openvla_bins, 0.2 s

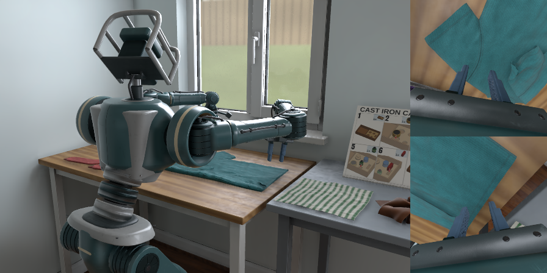R 285 89 1496, -11 98 17, 98 8 19, 40. L 24 27 1747, -2 99 16, -36 14 -92, 40. Base. Camera 1291, -1 -97 -24

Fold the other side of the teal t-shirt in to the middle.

128 128 128 128 128 128 92 128 128 128 128 128 128 92 134 129 128
